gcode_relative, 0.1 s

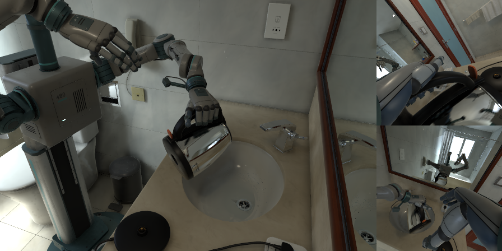R 474 -89 464, 5 45 -89, 98 17 14, 93, tips 15 -10 122, 21 103 119, 4 105 123, -13 105 119, -28 101 98. L 629 48 233, 22 -30 -93, -71 60 -36, 0, tips 65 -95 79, 21 -31 65, 5 -27 58, -11 -25 52, -26 -28 54. Camera 944 -549 683, -43 73 -53, 86 51 0

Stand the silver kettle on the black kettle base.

T2 G91 G1 X-3.2 Y-4.8 Z0.2 A3.5 B-2.0 C-0.3 S0.0
